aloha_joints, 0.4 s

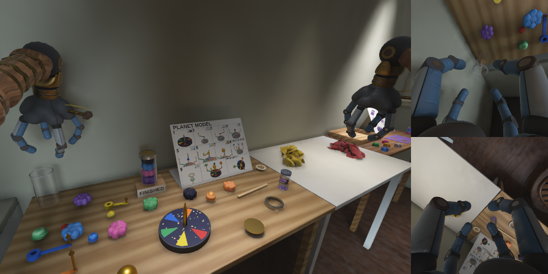R joints -56 -37 76 128 29 -101 -92, 419 -548 319, 19 -17 -97, 2 99 -17, 58, tips 0 -39 179, 39 0 179, 0 39 179, -39 0 179. L joints 71 32 -68 94 19 -88 32, 691 528 261, 29 19 -94, -80 -49 -35, 88, tips 0 54 179, 54 0 179, 0 -54 179, -54 0 179. Torso joints 592. Base. Camera -36 247 516, 89 -32 -33, -33 -94 4
[1.245, 0.558, -1.188, 1.635, 0.333, -1.527, 0.562, 0.45, 0.000, 0.054, 0.179, 0.054, 0.000, 0.179, 0.000, -0.054, 0.179, -0.054, 0.000, 0.179, -0.978, -0.645, 1.324, 2.241, 0.505, -1.762, -1.607, 0.30, 0.000, -0.039, 0.179, 0.039, 0.000, 0.179, 0.000, 0.039, 0.179, -0.039, 0.000, 0.179, 0.592, 0.000, 0.000, 0.000]

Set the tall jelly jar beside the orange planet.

[1.159, 0.625, -1.162, 1.355, 0.317, -1.285, 0.541, 0.45, 0.000, 0.054, 0.179, 0.054, 0.000, 0.179, 0.000, -0.054, 0.179, -0.054, 0.000, 0.179, -0.977, -0.645, 1.325, 2.242, 0.507, -1.763, -1.607, 0.30, 0.000, -0.039, 0.179, 0.039, 0.000, 0.179, 0.000, 0.039, 0.179, -0.039, 0.000, 0.179, 0.591, 0.000, 0.000, 0.000]
